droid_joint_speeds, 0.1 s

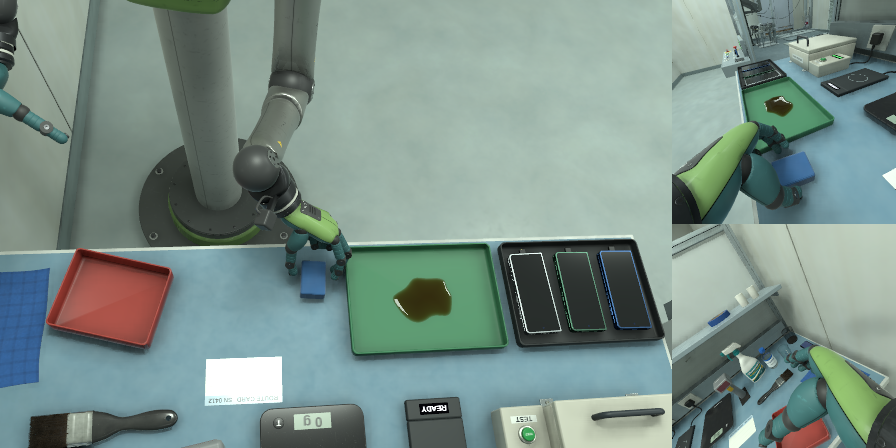R joints 38 26 -29 135 15 -91 111, 532 -89 1163, 54 71 -45, 77 -63 -7, 96, tips 15 -12 123, 21 106 124, 4 106 125, -13 107 122, -28 104 102. L joints 12 1 -4 110 -40 -99 95, 525 320 893, 46 5 -88, 10 -99 0, 57, tips 15 -10 125, 24 -83 126, 6 -82 125, -10 -40 67, -22 -39 60. Camera 908 292 1878, -44 5 -90, -10 99 10

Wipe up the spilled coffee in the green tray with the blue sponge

[0.00, 0.00, 0.00, 0.00, 0.00, 0.01, 0.00, 0.00, 0.000, 0.000, 0.000, 0.000, 0.000, 0.000, 0.000, 0.000, 0.000, 0.000, 0.000, 0.000, 0.000, 0.000, 0.000, -0.03, -0.02, 0.01, -0.14, -0.01, 0.13, 0.10, 0.59, 0.000, -0.038, 0.000, 0.000, 0.048, 0.000, 0.000, 0.044, 0.000, 0.000, 0.000, 0.000, 0.000, 0.000, 0.000]
